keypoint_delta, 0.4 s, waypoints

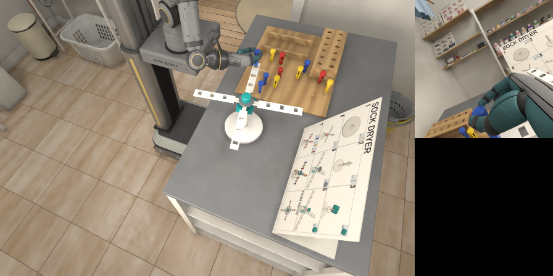R 125 623 691, 68 25 69, 72 -2 -69, 9, tips 13 24 104, 13 55 105, 5 38 53. Base. Camera 1717, -6 87 49, 100 7 0

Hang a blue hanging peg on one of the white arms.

R502533500509497493495498506t501507498i501494498m500500500 B500500500
